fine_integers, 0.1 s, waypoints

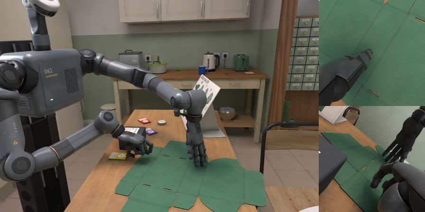R 429 62 18, 19 4 -98, 96 21 19, 31, tips 17 14 109, 27 79 110, 6 44 75, -13 40 67. L 603 105 68, -63 22 -74, -71 23 67, 27, tips 58 -103 74, 33 -140 100, 6 -153 101, -22 -144 97. Base. Camera 829 -734 522, -34 89 -30, 94 35 -3
42916,6185,1753,18903,23417,2226,3132,1737,1371,10934,2688,7891,11015,560,4416,7450,-1310,4024,6699,60339,10450,6776,15197,-21153,-8164,2672,5807,-10325,7389,3292,-13970,10043,560,-15324,10058,-2187,-14423,9717,0,0,0

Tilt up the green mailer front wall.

43483,6180,1414,18787,23543,2221,3197,1747,1361,10933,2678,7785,11024,560,4413,7527,-1312,4023,6710,59905,10764,5221,14625,-20315,-8987,2727,5802,-10328,7386,3374,-14225,9705,560,-15236,10243,-2151,-14307,9835,-14,0,-1
